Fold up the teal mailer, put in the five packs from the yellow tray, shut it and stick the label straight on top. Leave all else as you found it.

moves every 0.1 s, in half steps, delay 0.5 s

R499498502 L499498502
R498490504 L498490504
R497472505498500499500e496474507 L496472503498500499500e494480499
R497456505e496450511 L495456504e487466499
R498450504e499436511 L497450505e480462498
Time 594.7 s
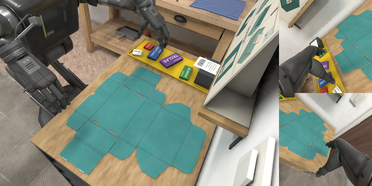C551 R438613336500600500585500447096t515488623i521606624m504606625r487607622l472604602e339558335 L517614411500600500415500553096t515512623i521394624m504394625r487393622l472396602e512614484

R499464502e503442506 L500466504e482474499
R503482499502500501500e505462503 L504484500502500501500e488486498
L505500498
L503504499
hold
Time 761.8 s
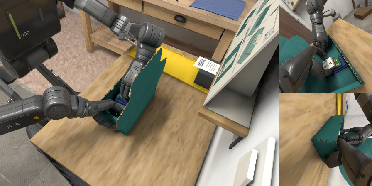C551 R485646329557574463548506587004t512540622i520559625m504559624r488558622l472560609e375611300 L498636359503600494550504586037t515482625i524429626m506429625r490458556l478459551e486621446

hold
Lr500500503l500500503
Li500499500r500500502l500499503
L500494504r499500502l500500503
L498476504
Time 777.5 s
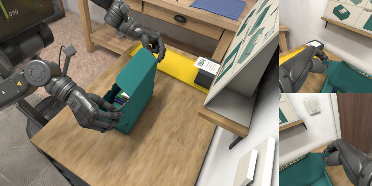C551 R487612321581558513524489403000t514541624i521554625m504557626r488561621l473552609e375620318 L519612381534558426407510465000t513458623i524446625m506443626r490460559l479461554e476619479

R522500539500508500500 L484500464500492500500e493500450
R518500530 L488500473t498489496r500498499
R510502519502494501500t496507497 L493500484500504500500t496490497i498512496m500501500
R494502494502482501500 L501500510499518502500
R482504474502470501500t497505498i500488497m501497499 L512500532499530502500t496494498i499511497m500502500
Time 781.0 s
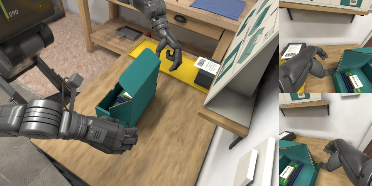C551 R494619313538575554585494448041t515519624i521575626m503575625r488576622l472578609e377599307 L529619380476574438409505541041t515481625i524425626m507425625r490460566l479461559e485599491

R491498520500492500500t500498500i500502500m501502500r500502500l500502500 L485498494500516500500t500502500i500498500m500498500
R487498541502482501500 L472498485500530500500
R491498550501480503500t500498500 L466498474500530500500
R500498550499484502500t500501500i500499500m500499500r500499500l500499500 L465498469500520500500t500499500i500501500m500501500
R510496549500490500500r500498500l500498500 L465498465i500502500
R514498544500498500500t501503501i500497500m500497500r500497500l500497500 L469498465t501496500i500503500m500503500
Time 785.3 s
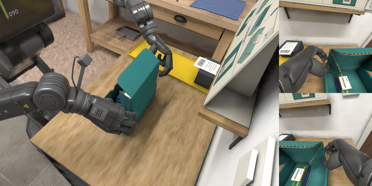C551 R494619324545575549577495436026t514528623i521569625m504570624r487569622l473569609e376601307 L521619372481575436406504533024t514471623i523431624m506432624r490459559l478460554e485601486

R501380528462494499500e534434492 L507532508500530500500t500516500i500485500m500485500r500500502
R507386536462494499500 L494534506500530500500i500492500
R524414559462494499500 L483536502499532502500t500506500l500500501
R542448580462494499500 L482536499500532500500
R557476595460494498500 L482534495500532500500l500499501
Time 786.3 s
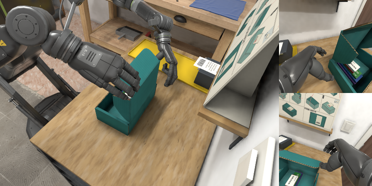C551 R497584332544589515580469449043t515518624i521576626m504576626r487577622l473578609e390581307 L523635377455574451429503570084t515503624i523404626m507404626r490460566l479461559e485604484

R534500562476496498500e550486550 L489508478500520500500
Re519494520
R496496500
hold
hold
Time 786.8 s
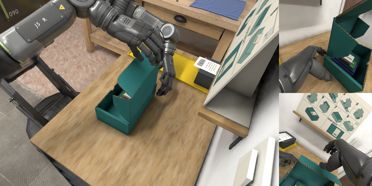C551 R513585356543589486582455466043t515518624i521576626m504576626r487577622l473578609e412576323 L520640372442574465451503587084t515503624i523404626m507404626r490460566l479461559e484605467

hold
hold
R496498498
L496496498
R496498498
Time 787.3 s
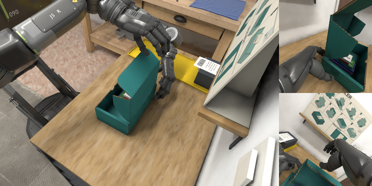C551 R515585359544588483582453469043t515518624i521576626m504576626r487577622l473578609e414575325 L519641371441574467454503589084t515503624i523404626m507404626r490460566l479461559e484604465

hold
hold
R490510506 L495498502t500506500i500494500m500494500
R481520510500498500500 L492498502
R474524513 L491498504
R472516514 L491498504
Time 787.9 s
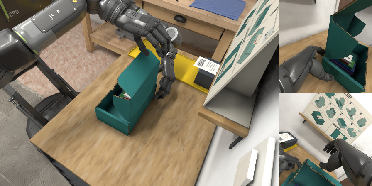C551 R515585359544588483582453468043t515518624i521576626m504576626r487577622l473578609e414575325 L519641371441574467454503589084t515503624i523404626m507404626r490460566l479461559e484604465

R459522521 L489498503
R449528527t501499500 L489498503500498500500
R443538528e485522490 L489496503
R443546528e485526490 L491496504
R444556526t500497500e484532491 L491498504
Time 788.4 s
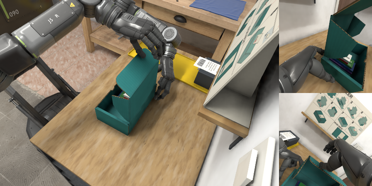C551 R511589361544588483583453469043t515518624i521576626m504576626r487577622l473578609e412578324 L518641371441574467454503589095t515509624i523399626m507398626r490460566l479461559e484605466

R449564527t500496500e486540497 L491500504
R458564522e487538499 L492496502
R468566517t500499500e488538500 L493498501
R488556505t500501500m500498499e490532501 L495500502
R505546496501500503500e495522502 L495498502
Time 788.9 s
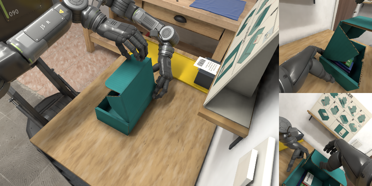C551 R499598367544588483582453469042t515519624i521576626m504576626r487577622l473578609e409582322 L516641372441574467454503589095t515509624i523399626m507398626r490460566l479461559e484606469

R518534487505500516500m500498500 L495498502
R525526484510500531500 L492498502
R528516486514500537500m500500501 Li501500499
R522512489513500535500 L494498503
R512504495509500521500m500501500
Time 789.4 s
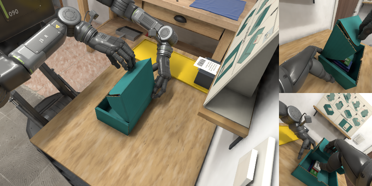C551 R492614371544588483583453469044t515517624i521576626m504576624r487577622l473578609e406592321 L515641373441574467454503588096t515509624i523398626m507398626r490460566l479461559e484606471

hold
Li500496498
Li500495498
Li500495497
Li501494497
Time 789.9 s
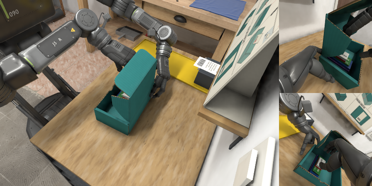C551 R497620368520598492592479466044t515517624i521576626m504576625r487577622l473578609e410590324 L514641373441574467454503589094t515509624i524401626m507398626r490460566l479461559e484607472

Li500496498
L496496500i500497499
Li500498499
L496496500
R498498499
hold
Li501495498
R477494508t500497500i500503500m500503500r500503500l500504500
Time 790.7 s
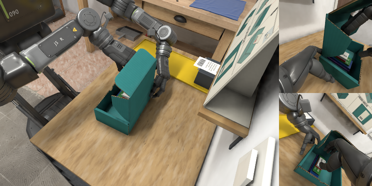C551 R497620369520598492592479466044t515517624i521576626m504576625r487577622l473578609e410590324 L514641373441574467454503589095t515509624i523400626m507398626r490460566l479461559e484607472

R439486523e489496487 Li501494497
R422464530505500498500 Li501496498
R431438521513500498500 Li500497499
R454414509521500495500
R479400497529500493500
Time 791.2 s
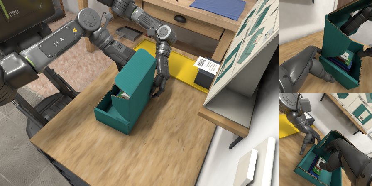C551 R496619369519598492592479466045t515517624i521577626m504577625r487577622l473579609e410590324 L514641373441574467454503589095t515509624i523401626m507398626r490460566l479461559e484607472

R495394488532500492500e481470476 Li500497499
R502394485534498492500
R519408478534498492500
R548436467534498492500
R575464455534500492500
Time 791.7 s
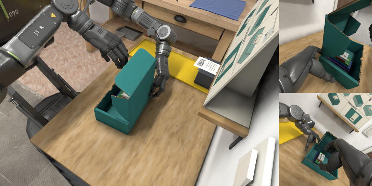C551 R483604374523597505591480463050t515514624i521579626m504579625r487580622l473582609e405586319 L514641373441574467454503589095t515509624i523400626m507398626r490460566l479461559e484607472

R587490450535500490500
R588512448534500489500
R587532450534500489500
R567534462527500492500e506530515
R534522480
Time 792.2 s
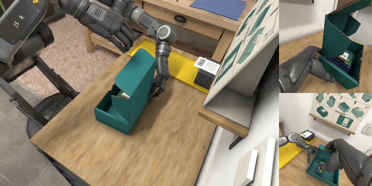C551 R492584368530589533590485459050t515514624i521579626m504579625r487580622l473582609e403584316 L514641373441574467454503589095t515509624i523400626m507398626r490460566l479461559e484607472

hold
hold
hold
hold
hold
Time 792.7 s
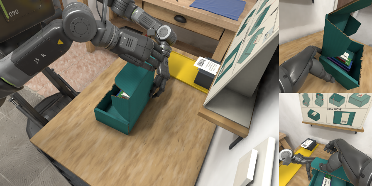C551 R510589358535577554590490457050t515514624i521579626m504579625r487580622l473582609e404591319 L514641373441574467454503589095t515509624i523400626m507398626r490460566l479461559e484607472

R491514504503500504500
R484530507503500506500
R482540508503500506500
R484538507502498505500t500503500i500497500m500497500r500497500l499498500
R484536507503498504500t500505500i500498500m500499500l500497500
R482536508501500503500t500513499i500494499m500497500
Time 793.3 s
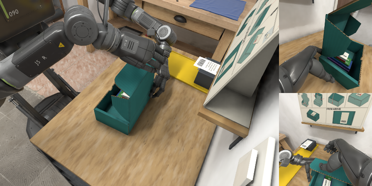C551 R510590358535577554589490456050t515514624i521579626m504579625r487580622l473582609e404591319 L514641373441574467454503589095t515509624i523400626m507398626r490460566l479461559e484607472

R472532514490500497500t500520496i500490498m500495499
R462528523479498493500t498498500i500499500m500499500l500499500
R457532529467498493500t498491501i500503501
R459540530463498498500t497486502i500506501
R475526520472500501500t497490501i500503500
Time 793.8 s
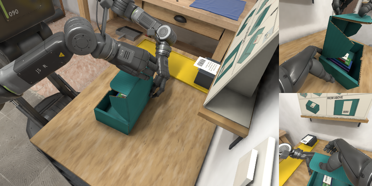C551 R506600360531577556590495457043t516519624i521576625m504577625r487577622l473580609e401597319 L514641373441574467454503589095t515509624i523400626m507398626r490460566l479461559e484607472

Rt497494500i500501500
R497500501t498497500i500499500
Rt499501500l500498500
Rt500509500i500497500m500498500r500499500l500495500
Rt501517498i500494499m500497499r500498500
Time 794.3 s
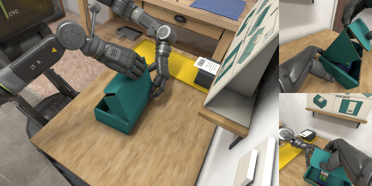C551 R497608365533587537590482460047t516515625i521577625m504577625r487577622l473579609e397600317 L514641373441574467454503589095t515509624i523400626m507398626r490460566l479461559e484607472

R493510505488500500500t501522496i499491498m500495499r500497499 L497498501
R484528516470500504500t501515497i499494499m500496499 L495498502500498500500
R479542525453500506500t500506499m500496500r500498500l500496500e525488514 L494498503500496500500
R484548525447502505500t499499501e532486520 L493498505500494500500
R487546523444502501500t498498501i500499501 L493498505
R491538520447504496500t499499500 L491498504500496500500i501498499
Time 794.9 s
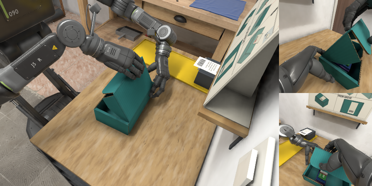C551 R497608366533588535590482460040t516520624i521574625m504576625r487577622l473575609e397600317 L514641373441574467454503589095t515509624i523400626m507398626r490460566l479461559e484607472

R494526515460504494500t499499500i501502500m500501500
R498512508480502496500
Rt500501500
R499500497t501501500 Li502500499
L496498500498500499500i502500499
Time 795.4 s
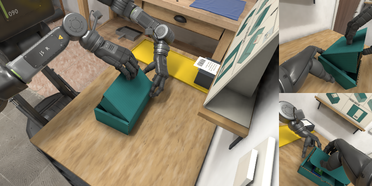C551 R493619369530595497590470469034t515523624i520571625m504572625r487574622l473571609e404598322 L513641374443574465451503587096t515509624i523398625m507398626r490460566l479461559e483607475

Rt501501500 Li502500499
Rt500501500 Li502499498
R498500499t500501500 Li502498498
R494512499504498497500 Li502498498
R488524498509498496500t500501500 Li501498499
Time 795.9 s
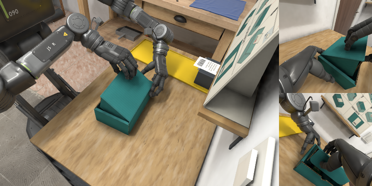C551 R493621370532593484589465472038t515520624i521573625m504573625r487574622l473571609e406598324 L512641374443574464449503586096t515509624i523397625m507398626r490460566l479461559e483607476

R486530497508498498500 Li500502500
R487526499505500503500t500502500 Li499504501
R482518504504500514500t500503500 Li499505502
R474510506508500523500t500501500i500501500m500499500r500501500l500501500 L500498500i499505503
R477508505510496528500t500499500m500500499r500502500l500502500e508484498 L505498498i499505502
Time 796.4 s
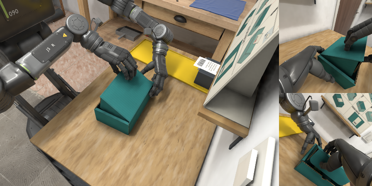C551 R492622371533593486589464472039t515519624i521573625m504573625r487574622l473571609e405599323 L512641374443574464449504586096t515509624i525395623m507398626r490460566l479461559e483608476

R485512503509492530500t500497500i500502500m500501500r500503500l500503500e509482496 L509492496499496497500t500496501i499506501m500502500
R492518498506490526500t500497500i500503500m500502500r500503500l500503500 L509462505496484482500t500491501i500510500m500507500
R494520499505490521500t500494500i500506500m500506501r500507500l500507500 L504432518492470466500t500487500i500510499m500511499
R494518499503492511500t500492500i500511501m500511501r500509500l500512500 L492418535489464457500i500510500m500511500
R494516499503492504500i499512500m500512500l500510500 L479426543486464458500t500492499i500511500m500512500
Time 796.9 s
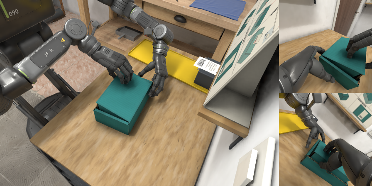C551 R487628372521597493593478471041t515518624i521574625m504575625r487575622l473571609e403601322 L513641374443574464450504586095t515509624i524399626m507398626r490460566l479461559e483608476

R496512495502494501500i499510500m500511500 L471438548487468461500t500490500i500512500m500512500
Rm500508500l500503500 L463452550488470464500t500488500i500511500m500512500e464518574
R500508496499500502500l500503500 L463458555489468462500t500488500i500512500m500512500e449548563
L463460562486464458500t500490500i500510500m500512500e437562557
Rm499502501 L489470562486468460500t500490500i500506500m500507500
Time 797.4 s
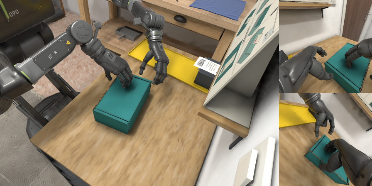C551 R485632372508600498597492478059t515510625i521584626m504583625r487585622l473584609e403600322 L514627379475582448435525571067t515495624i524415626m507411625r490460566l479461559e483603494

Ri500503500 L542498553487478465500t500492500i500503500m500505500
Ri500502500m499500502 L590526543490488472500t500497500m500503500
Ri500499500 L612538537493492476500i500502500m500501500
Ri500496500m500499502 L612538537493492476500t501493499i500505499m500505499r500500499l500500499
Ri500496500 L608536537491492475500t500498500i500501500m500501500r499500500l501500500
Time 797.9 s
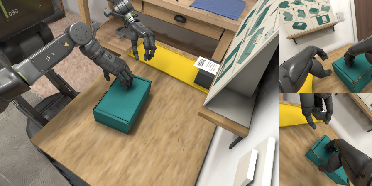C551 R485632372508600498598492480065t515508624i521588625m504589624r487586622l473588609e402600321 L508616394519576438432556547034t515479624i524431626m506429625r490460566l479461559e471612511

Rm500500501 L605538537491492475500i500499500
Ri500498500m500499501 L607536538491492475500r500500501l500500501
L607536538491492475500
L607536538492492473500
Rm499498501 L587530529492494477500
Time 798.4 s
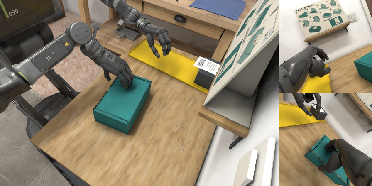C551 R485632372508600498598491480064t515508624i521587625m504587625r487586622l473588609e402600321 L534623404540564434443574537022t515472624i524435625m506434625r490460565l479461559e465619513

L545516513
L511502504
hold
hold
Rm500498501 L523498479
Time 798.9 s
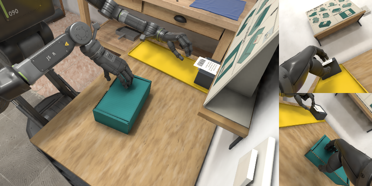C551 R485632372508600498598491480063t515508624i521585625m504587625r487586622l473588609e402600321 L561632413556548433459587528025t515473624i524433625m506433625r490460566l478461560e463628498

L547498460500498500500
Rm500497501 L549496456
L534498471
Rm499497501 L516498488
L504496497
